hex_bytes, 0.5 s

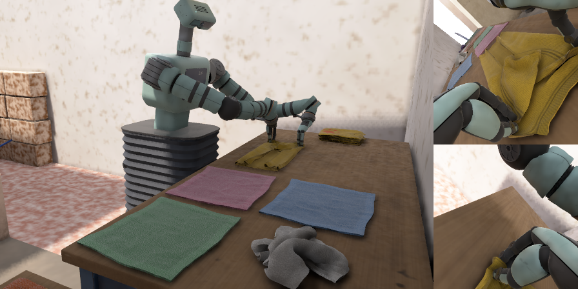R 266 398 1647, 1 100 2, 44 -2 90, 0, tips 11 30 104, 18 42 105, 3 43 106. L 396 398 1579, -2 100 -3, 44 3 90, 0, tips 12 -33 104, 18 -45 105, 4 -46 105. Base. Camera 1214, 0 25 97, 100 -1 0

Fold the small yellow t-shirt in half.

8077906DC8367F97FEFFF8008008008008008008008008008047916CF7B87FB7FFFFF800800800800800800800800800800800800
